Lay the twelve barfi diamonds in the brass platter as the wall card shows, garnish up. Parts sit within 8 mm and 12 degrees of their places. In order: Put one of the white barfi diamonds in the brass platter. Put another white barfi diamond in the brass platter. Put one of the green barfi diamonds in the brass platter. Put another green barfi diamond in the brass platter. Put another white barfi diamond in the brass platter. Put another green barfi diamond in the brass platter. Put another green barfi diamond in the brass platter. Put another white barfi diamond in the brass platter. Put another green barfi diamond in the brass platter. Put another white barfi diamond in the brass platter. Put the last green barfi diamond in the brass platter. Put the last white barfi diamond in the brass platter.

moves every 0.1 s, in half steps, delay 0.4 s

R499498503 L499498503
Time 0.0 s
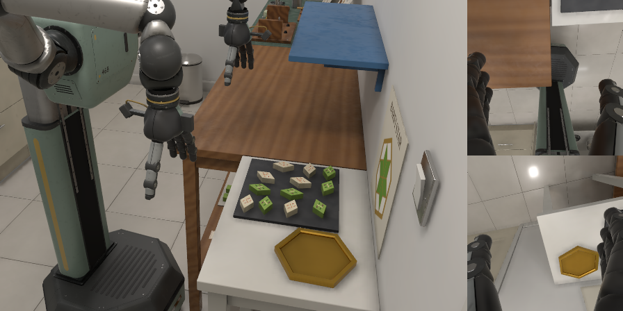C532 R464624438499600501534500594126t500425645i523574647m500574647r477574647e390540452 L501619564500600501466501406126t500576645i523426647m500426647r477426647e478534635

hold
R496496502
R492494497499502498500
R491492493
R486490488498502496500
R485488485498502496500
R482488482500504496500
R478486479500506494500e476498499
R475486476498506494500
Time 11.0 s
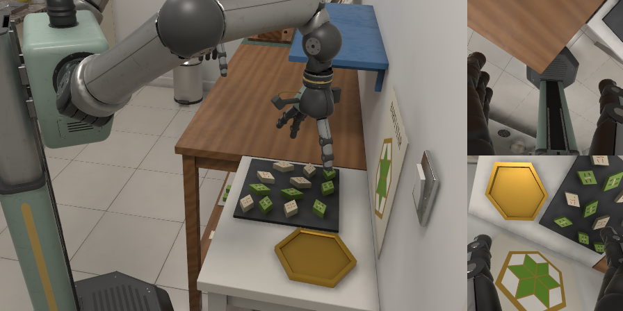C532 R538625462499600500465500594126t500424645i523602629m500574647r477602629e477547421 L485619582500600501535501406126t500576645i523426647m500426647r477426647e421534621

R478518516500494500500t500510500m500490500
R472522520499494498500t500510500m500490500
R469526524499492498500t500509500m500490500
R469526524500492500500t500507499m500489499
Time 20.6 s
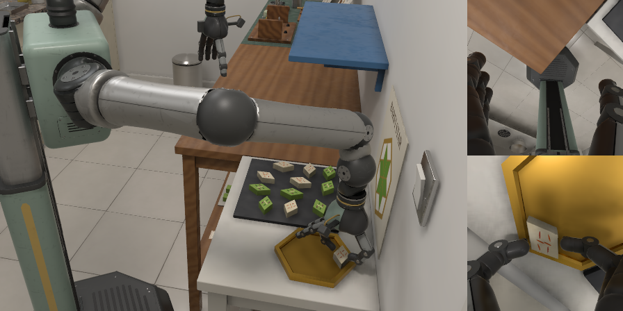C532 R558681437500600500430500571033t500474629i523603629m500524631r477603629e491583416 L485619582500600501535501406126t500576645i523426647m500426647r477426647e421534621

R455478595498468501500
R453486600500468500500
R453490600500468500500e514482529
R450492599500468500500
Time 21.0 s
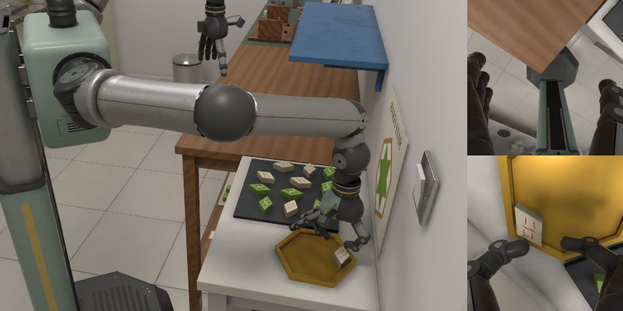C532 R555676443500600500419500559033t500474629i523603629m500524631r477602629e490581416 L485619582500600501535501406126t500576645i523426647m500426647r477426647e421534621

R451492601500468500500
R451496601501468502500
R451498601501468502500
R452500598500468500500e525490561
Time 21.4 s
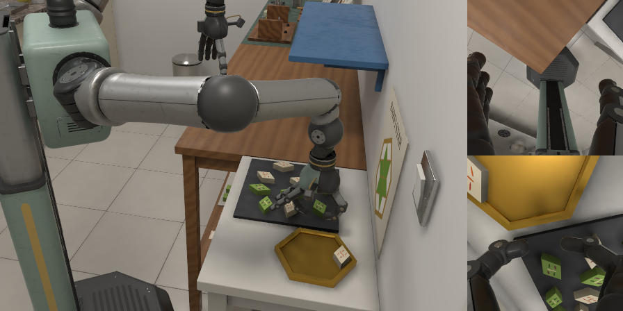C532 R546673464500600499407501538033t500474629i523603629m500524631r477602629e492577419 L485619582500600501535501406126t500576645i523426647m500426647r477426647e421534621

R451502601500468500500e525486570
R453502600501468502500e524490572
R454506597501468502500e522496573
R460510582500468500500
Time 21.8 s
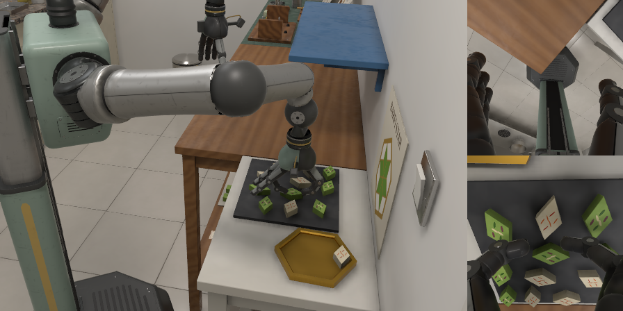C532 R536672485500600499401500514033t500474629i523603629m500524631r477602629e497575429 L485619582500600501535501406126t500576645i523426647m500426647r477426647e421534621

R469514565500468500500
R481516538502474499500
R490518517502480499500
R494512502500488500500
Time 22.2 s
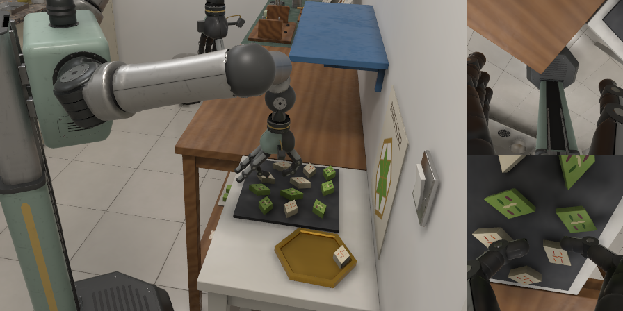C532 R526673507500600499401500490033t500474629i523603629m500524631r477602629e502573444 L485619582500600501535501406126t500576645i523426647m500426647r477426647e421534621

hold
hold
hold
R499504503
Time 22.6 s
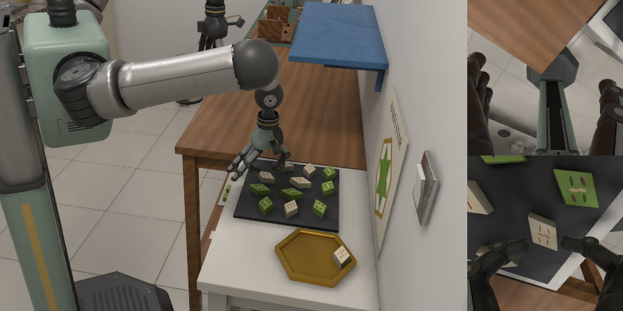C532 R521677517500600500405500470033t500474629i523603629m500524631r477602629e504574452 L485619582500600501535501406126t500576645i523426647m500426647r477426647e421534621

R501512502
R500516500
R499512498
R497506499
hold
